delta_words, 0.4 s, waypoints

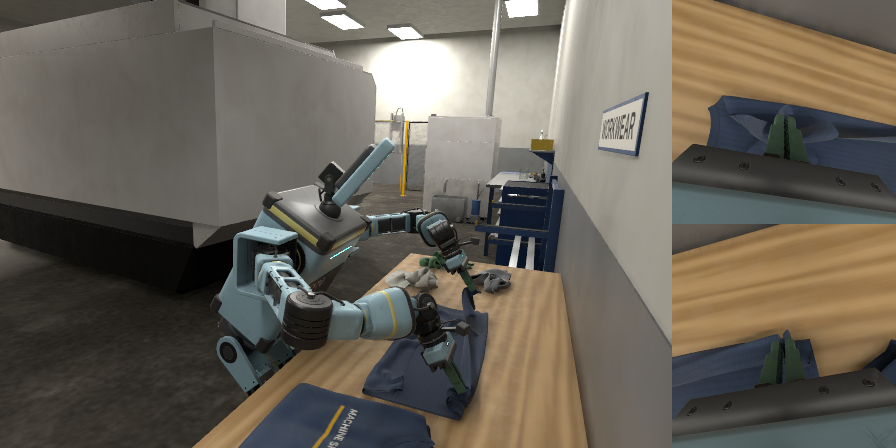R 311 585 928, 50 84 -23, -41 -1 -91, 6. L 470 495 1375, 50 84 -22, -41 1 -91, 3. Base. Camera 1449, 0 20 98, 100 -2 0

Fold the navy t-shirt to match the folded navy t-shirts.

R left 14 down 8 away 6 tipnear 2 tipright 5 open 1 L left 38 down 34 away 19 tipnear 1 tipright 2 close 3 B500500500
